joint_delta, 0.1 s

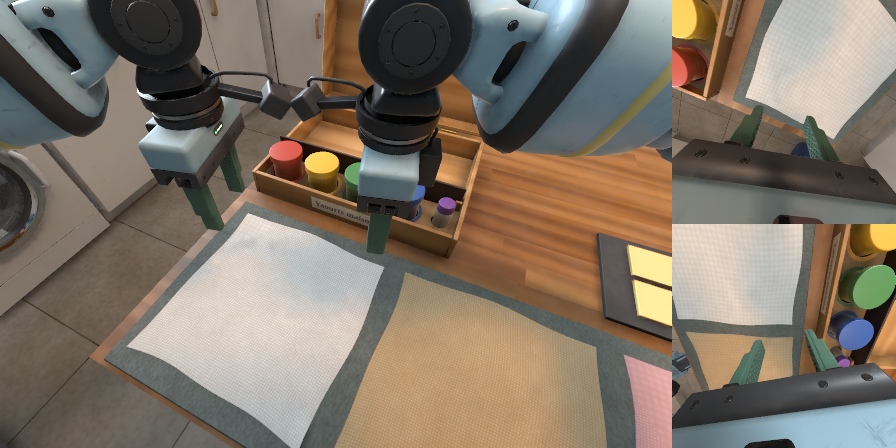R joints 129 21 -79 103 95 -101 3, 477 -52 123, 0 0 -100, 98 -18 0, 57. L joints 129 34 -79 103 95 -102 -31, 511 139 123, -1 0 -100, -98 19 1, 57. Torso joints 261. Base. Head 0 50. Camera 236 -2 407, 64 0 -77, 0 -100 0

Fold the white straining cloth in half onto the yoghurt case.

R500499500499500500500500 L500501500501500500500500 B492517485
